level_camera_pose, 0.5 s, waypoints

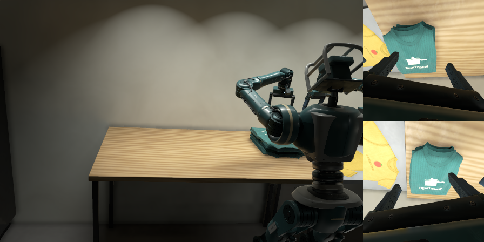R 808 377 1762, -9 98 20, -89 0 -45, 110. L 613 379 1744, 6 98 21, -97 0 25, 110. Base. Camera 695, 2 28 96, 100 -7 0
R702594691491598520411500455110 L653595686506598521403500525110 B500500500

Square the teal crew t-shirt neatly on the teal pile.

done
